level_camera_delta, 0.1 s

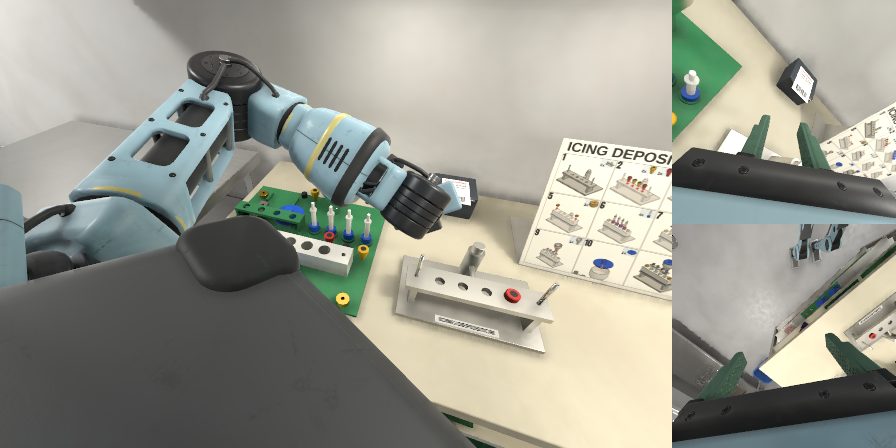R 425 105 -125, 0 100 0, -67 0 75, 110. L 190 350 429, 41 59 70, 86 -51 -7, 39. Base. Head 48 43. Camera 1409, 0 68 74, 100 0 0

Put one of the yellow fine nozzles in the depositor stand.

R500500500500500500500 L472501526484492495500 B500500500 E500500
